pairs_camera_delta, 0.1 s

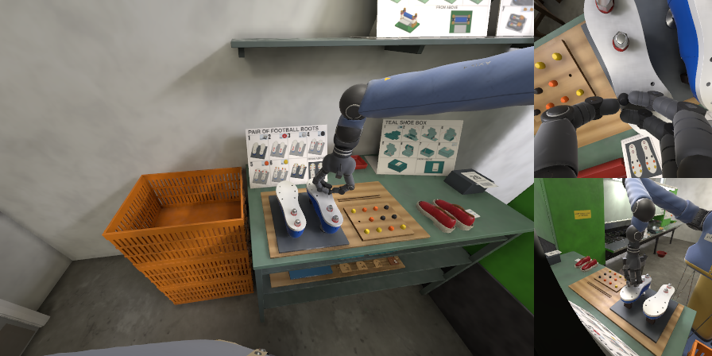R 257 53 723, 1 77 64, -94 -22 27, 5, tips 0 -16 158, 15 17 160, -15 7 158. Base. Camera 639, 0 -77 -64

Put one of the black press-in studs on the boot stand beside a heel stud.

position x=+0 y=+4 z=+2 grip=-5 thumb thumb_x=+0 thumb_y=+4 thumb_z=-2 index index_x=+0 index_y=-5 index_z=-2 middle middle_x=+0 middle_y=+0 middle_z=+0
